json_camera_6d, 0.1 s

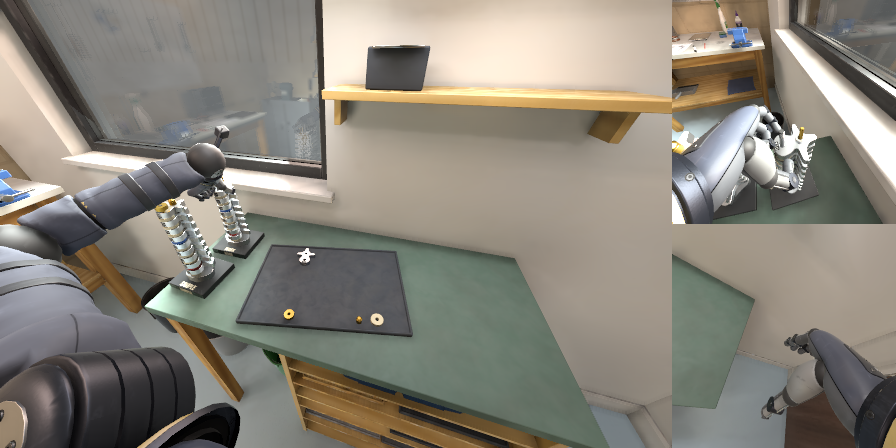R 545 144 269, 0 81 59, 51 -51 70, 96, tips 15 -12 123, 21 106 124, 4 106 125, -13 107 122, -28 104 102. L -358 -99 692, 12 34 93, 98 13 -17, 29, tips 16 -16 107, 16 -78 108, 7 -43 71, -10 -41 61, -22 -39 56. Base. Head 30 36. Camera 554, 0 -81 -59
{"right": {"position": [0.545, 0.144, 0.269], "rotation": [-0.863, -0.300, 0.407, 0.506, -0.510, 0.696], "gripper": 0.096, "thumb": [0.015, -0.012, 0.123], "index": [0.021, 0.106, 0.124], "middle": [0.004, 0.106, 0.125], "ring": [-0.013, 0.107, 0.122], "little": [-0.028, 0.104, 0.102]}, "left": {"position": [-0.358, -0.099, 0.692], "rotation": [0.178, -0.932, 0.317, 0.977, 0.129, -0.170], "gripper": 0.029, "thumb": [0.016, -0.016, 0.107], "index": [0.016, -0.078, 0.108], "middle": [0.007, -0.043, 0.071], "ring": [-0.010, -0.041, 0.061], "little": [-0.022, -0.039, 0.056]}, "base": [0.000, 0.000, 0.000], "head": [0.531, 0.634]}

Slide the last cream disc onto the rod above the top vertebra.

{"right": {"position": [0.545, 0.144, 0.269], "rotation": [-0.862, -0.300, 0.407, 0.506, -0.510, 0.695], "gripper": 0.096, "thumb": [0.015, -0.012, 0.123], "index": [0.021, 0.106, 0.124], "middle": [0.004, 0.106, 0.125], "ring": [-0.013, 0.107, 0.122], "little": [-0.028, 0.104, 0.102]}, "left": {"position": [-0.355, -0.117, 0.675], "rotation": [0.188, -0.930, 0.314, 0.974, 0.136, -0.180], "gripper": 0.029, "thumb": [0.016, -0.016, 0.107], "index": [0.016, -0.077, 0.108], "middle": [0.007, -0.043, 0.073], "ring": [-0.010, -0.041, 0.064], "little": [-0.021, -0.039, 0.059]}, "base": [0.000, 0.000, 0.000], "head": [0.530, 0.633]}
